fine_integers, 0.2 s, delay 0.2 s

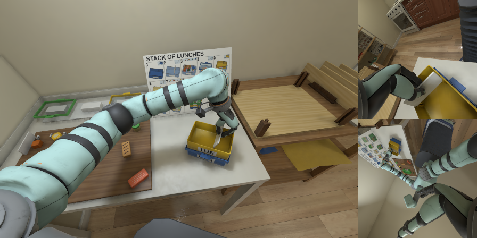R 139 -454 629, 38 83 41, -28 53 -80, 81, tips 13 -10 103, 18 89 104, 3 90 105. L 472 -24 137, 1 21 -98, 10 97 21, 0, tips 13 -32 104, 20 -44 105, 6 -44 105. Base. Head 16 42. Camera 136 20 570, 63 21 -75, 28 -96 -4
13926,-45353,62949,-10246,5088,602,8060,1263,-1035,10330,1781,8898,10428,342,8963,10528,47215,-2433,13670,1589,31166,3245,0,1289,-3230,10393,1986,-4375,10547,601,-4408,10545,0,0,0,2809,7272

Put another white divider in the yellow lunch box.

13926,-45322,62955,-10248,5082,597,8060,1258,-1031,10331,1785,8896,10429,337,8961,10529,47203,-2613,13243,1600,31314,2114,0,1361,-4630,9870,1806,-3648,10228,501,-3752,10227,6,-10,0,2801,7264
